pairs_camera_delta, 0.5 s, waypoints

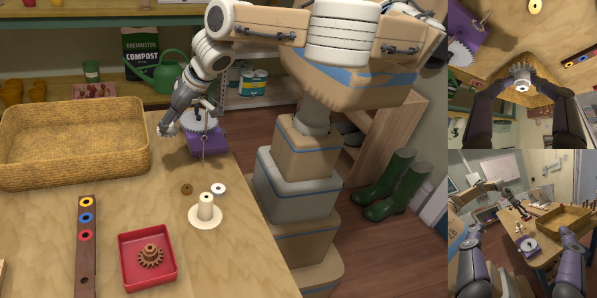R -56 -498 1058, -15 67 -73, -95 9 29, 126, tips 0 -74 146, 0 74 147. L -133 -59 795, -48 55 68, -39 56 -73, 24, tips 0 20 145, 0 -20 146. Base. Camera 637, 8 -77 -63

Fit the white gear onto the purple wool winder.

R: position x=+0 y=+0 z=+0 rotation rx=+0.1 ry=+0.0 rz=+0.1 | L: position x=+93 y=-85 z=+94 rotation rx=+0.9 ry=-4.8 rz=-4.8 grip=-15 thumb thumb_x=+0 thumb_y=-12 thumb_z=-4 index index_x=+0 index_y=+18 index_z=-6 | base forward=+0 left=+0 turn_left=+0.0
